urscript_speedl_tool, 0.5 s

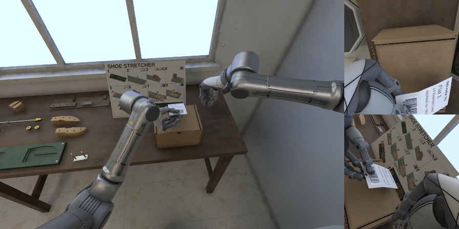R 151 515 511, 6 100 -6, -70 9 71, 0, tips 18 45 134, 25 57 135, 6 54 135, -11 55 132. L 17 555 489, 80 24 55, 9 -95 29, 0, tips 17 -43 133, 25 -55 136, 7 -56 135, -12 -52 131. Base. Head -7 49. Camera 753, 0 75 66, 100 0 0

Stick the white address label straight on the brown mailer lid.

speedl(in_tool([0.028, 0.102, 0.013, 0.01, -0.06, -0.65]), a=5) # right
rq_move(255) # right
set_thumb([0.000, 0.000, 0.000]) # right
set_index([0.000, 0.000, 0.000]) # right
set_middle([0.000, 0.000, 0.000]) # right
set_ring([0.000, 0.000, 0.000]) # right
speedl(in_tool([0.006, -0.045, 0.007, 0.00, 0.00, 0.00]), a=5) # left
rq_move(255) # left
set_thumb([0.002, 0.004, 0.002]) # left
set_index([0.000, -0.003, 0.002]) # left
set_middle([0.001, -0.002, 0.002]) # left
set_ring([0.000, 0.000, 0.000]) # left
set_base([0.000, 0.000, 0.000])
set_head([0.00, 0.00])
